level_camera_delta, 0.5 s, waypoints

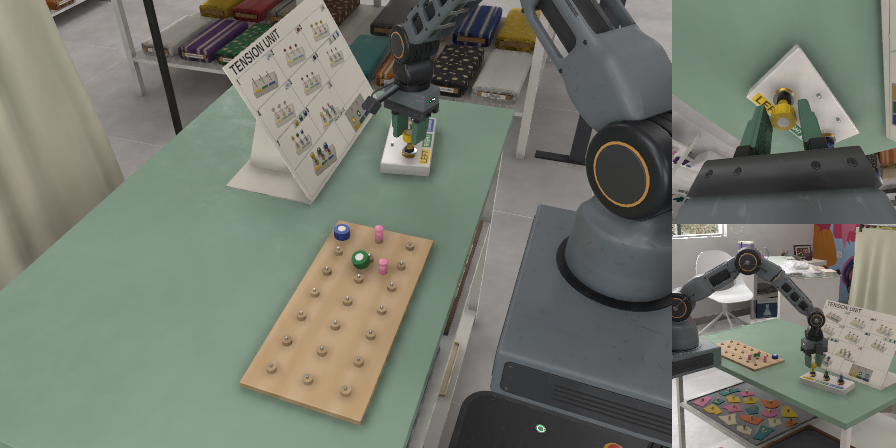R 122 619 1043, -1 100 -1, -74 0 67, 35. Base. Camera 701, -3 63 77, 100 4 0

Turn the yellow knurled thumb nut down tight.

R500500500501393500500 B500500500
